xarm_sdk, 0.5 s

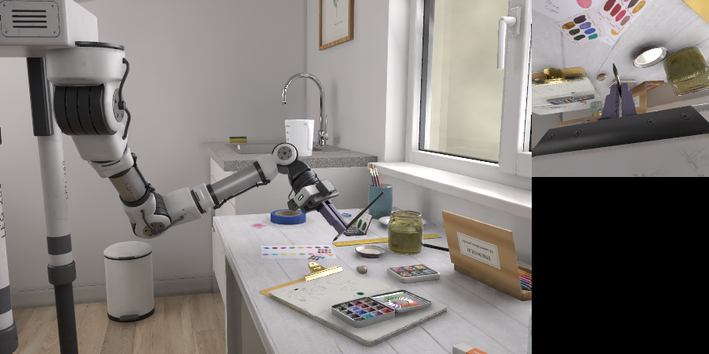R 756 181 79, 54 -49 -69, 69 73 2, 6. Base. Camera 482 -920 367, 9 99 -15, 100 -9 -1
arm.set_servo_cartesian([756.0, 181.4, 79.4, 178.1, 46.4, 135.3])
arm.set_gripper_position(49)
base.move(0.0, 0.0, 0.0)

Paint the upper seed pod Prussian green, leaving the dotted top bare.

arm.set_servo_cartesian([709.2, 62.2, 79.7, 179.1, 44.1, 119.3])
arm.set_gripper_position(2)
base.move(-0.1, 0.0, 0.0)
